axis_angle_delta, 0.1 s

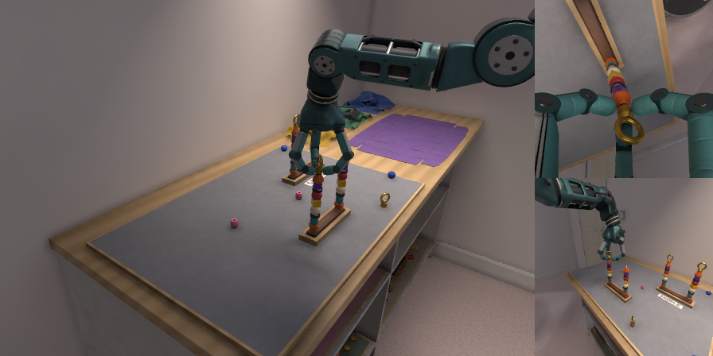R 591 99 170, -14 18 -97, -60 77 22, 20, tips 0 -18 136, 16 9 136, -16 9 136. Base. Camera 259 738 510, 52 -73 -44, -81 -59 2

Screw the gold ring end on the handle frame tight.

position: -0.1 0.0 0.0; rotation: 0.16 0.00 -0.99 0.3; gripper: 1.1; thumb: 0.0 0.5 0.0; index: -0.4 -0.2 0.0; middle: 0.4 -0.2 0.0
base: 0.0 0.0 0.0
